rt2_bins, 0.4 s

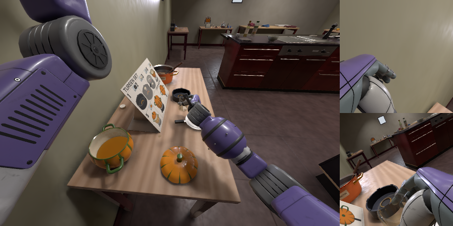R 694 -24 126, 61 60 -52, 73 -69 6, 43, tips 15 16 124, 21 72 125, 4 75 125, -12 74 122. L 632 297 622, 71 -18 -69, -42 -88 -21, 96, tips 15 12 123, 21 -106 124, 4 -106 125, -13 -107 122. Base. Head 5 43. Camera 174 7 506, 73 7 -68, 9 -100 0

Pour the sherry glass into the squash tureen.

0 171 111 104 135 130 112 181 128 128 128 128 128 128 128 128 128 128 128 128 128 128 128 128 128 128 0 128 128 128 128 128 128 128 128 128 128 128 128 128 128 128 128 128
